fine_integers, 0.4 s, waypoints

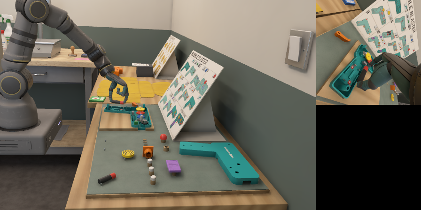R 418 147 73, -5 -26 -96, 98 -20 0, 30, tips 13 9 105, 13 65 105, 5 38 53. Base. Camera 451 -1063 442, 10 95 -30, 99 -9 5
41777,14660,7250,22923,18692,-3085,3015,1255,857,10455,1280,6511,10547,536,3753,5325,0,0,0

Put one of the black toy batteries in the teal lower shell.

41368,16916,4904,22860,18897,-3026,1522,1371,1956,10388,1379,5426,10420,538,3709,5350,-17,-5,1
